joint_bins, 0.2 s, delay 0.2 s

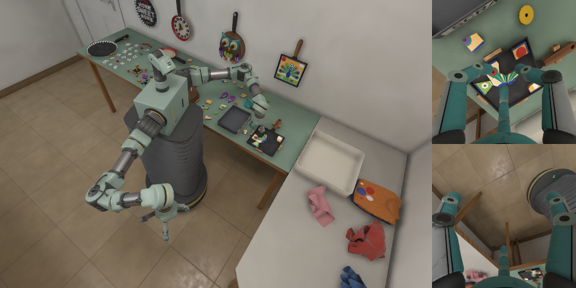R joints 145 93 -120 108 -148 152 25, 312 -539 204, 0 0 -100, -31 95 0, 142, tips 0 -82 147, 71 41 147, -71 41 147. L joints 97 31 -101 92 -133 114 99, 552 218 95, 7 26 -96, 23 94 27, 44, tips 0 30 147, 26 -15 146, -26 -15 147. Torso joints 321. Base. Camera 551 -760 1128, -16 58 -80, 94 33 5

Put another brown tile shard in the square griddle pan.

128 128 128 127 128 127 128 255 128 128 128 128 128 128 128 128 128 134 155 123 145 126 128 117 78 128 128 128 128 128 128 128 128 128 128 128 128 128
